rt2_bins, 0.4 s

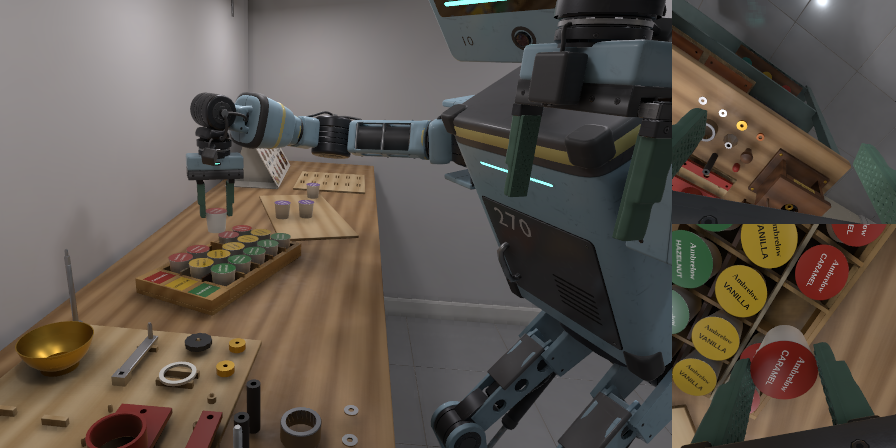R 603 -389 120, 0 0 -100, 100 3 0, 45. L 385 311 327, 0 0 -100, 0 100 0, 110. Base. Camera 693 600 421, -33 -89 -31, -94 33 5

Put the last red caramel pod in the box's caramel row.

0 133 137 128 128 128 128 159 128 128 128 128 128 128 0 128 128 128
